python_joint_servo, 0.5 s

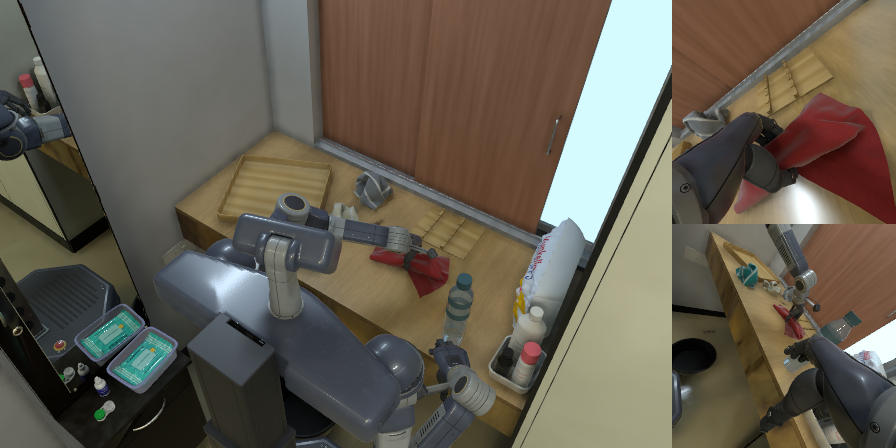R joints -50 -25 93 136 77 -100 -41, 293 -231 932, 15 15 -98, 71 67 21, 96, tips 15 -12 123, 21 105 125, 4 106 125, -13 107 122, -28 104 102. L joints 11 78 -105 59 48 -58 78, 650 60 813, 1 0 -100, -98 -18 -1, 40, tips 15 -21 124, 21 -77 125, 4 -75 125, -13 -77 122, -28 -73 109. Torso joints 550. Base. Camera -453 -498 2235, 55 43 -72, 60 -80 -1
right.servo_j([-0.880, -0.428, 1.623, 2.378, 1.342, -1.747, -0.723])
right.gripper.move(0.096)
right.move_thumb(0.015, -0.012, 0.123)
right.move_index(0.021, 0.105, 0.125)
right.move_middle(0.004, 0.106, 0.125)
right.move_ring(-0.013, 0.107, 0.122)
right.move_little(-0.028, 0.104, 0.102)
left.servo_j([0.195, 1.369, -1.832, 1.038, 0.844, -1.004, 1.361])
left.gripper.move(0.040)
left.move_thumb(0.015, -0.021, 0.124)
left.move_index(0.021, -0.077, 0.125)
left.move_middle(0.004, -0.075, 0.125)
left.move_ring(-0.013, -0.077, 0.122)
left.move_little(-0.028, -0.073, 0.109)
torso.move(0.550)
base.move(0.000, 0.000, 0.000)

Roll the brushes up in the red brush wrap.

right.servo_j([-0.881, -0.428, 1.623, 2.378, 1.342, -1.747, -0.722])
right.move_index(0.021, 0.106, 0.124)
right.move_ring(-0.013, 0.106, 0.122)
right.move_little(-0.028, 0.105, 0.102)
left.gripper.move(0.020)
left.move_thumb(0.015, -0.035, 0.122)
left.move_index(0.021, -0.070, 0.124)
left.move_middle(0.004, -0.068, 0.125)
left.move_ring(-0.013, -0.075, 0.121)
left.move_little(-0.028, -0.070, 0.109)
